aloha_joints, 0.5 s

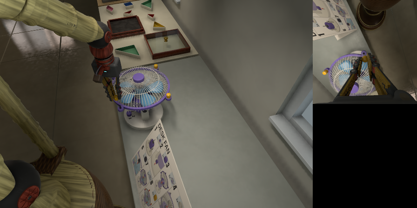R joints -73 -5 32 106 1 45 -14, 164 440 1072, 0 3 -100, -100 6 0, 17. Torso joints 269. Base. Camera 415 -142 1684, -10 66 -75, 99 9 -5
[-1.271, -0.096, 0.564, 1.857, 0.015, 0.781, -0.247, 0.13, 0.269, 0.000, 0.000, 0.000]

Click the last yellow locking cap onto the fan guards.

[-1.264, -0.040, 0.608, 1.846, 0.017, 0.691, -0.255, 0.05, 0.269, 0.000, 0.000, 0.000]
